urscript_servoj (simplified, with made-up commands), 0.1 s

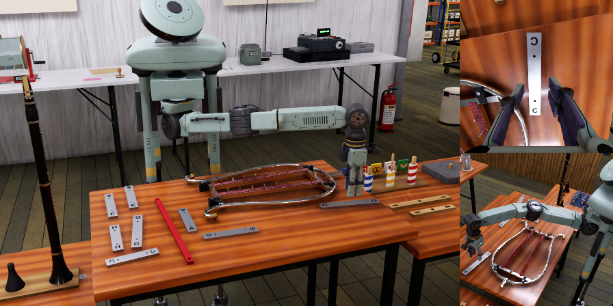R joints -35 104 -98 41 -75 95 -18, 619 565 68, 0 -1 -100, 100 5 0, 45. Torso joints 575. Base. Camera 1964 75 719, -93 6 -35, 8 100 -2
servoj([-0.6078, 1.8086, -1.7141, 0.7082, -1.3086, 1.6648, -0.3149])
rq_move(159)
set_torso([0.575])
set_base([0.000, 0.000, 0.0000])

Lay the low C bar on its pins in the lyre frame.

servoj([-0.5968, 1.7972, -1.7165, 0.7333, -1.3120, 1.6484, -0.3026])
rq_move(178)
